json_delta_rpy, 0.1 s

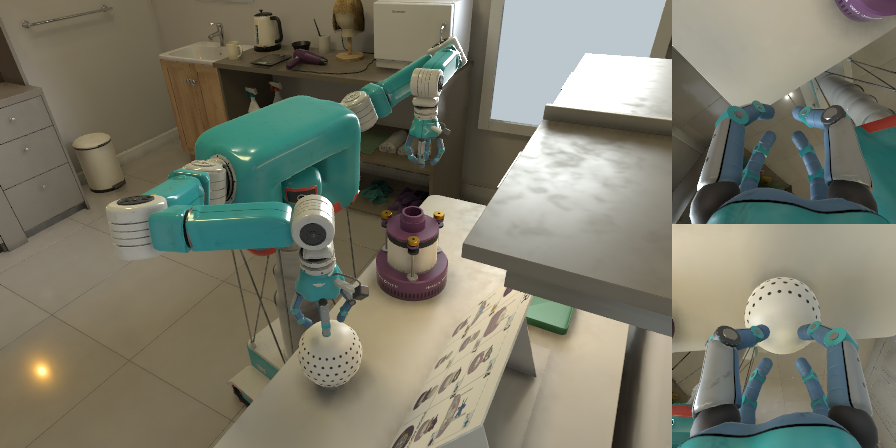R 476 -330 163, 0 0 -100, -64 -77 0, 45, tips 0 -30 123, 29 0 123, 0 28 123, -29 0 123. L 298 261 201, 1 0 -100, 38 -93 1, 31, tips 0 22 123, 23 0 123, 0 -22 123, -22 0 123. Base. Camera 945 -754 783, -59 59 -55, 74 67 -6

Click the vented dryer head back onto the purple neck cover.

{"right": {"grip": 0.72, "thumb": {"thumb_x": 0.0, "thumb_y": -8.3, "thumb_z": 0.1}, "index": {"index_x": 8.2, "index_y": 0.0, "index_z": 0.1}, "middle": {"middle_x": 0.0, "middle_y": 8.5, "middle_z": 0.1}, "ring": {"ring_x": -8.0, "ring_y": 0.0, "ring_z": 0.1}}}
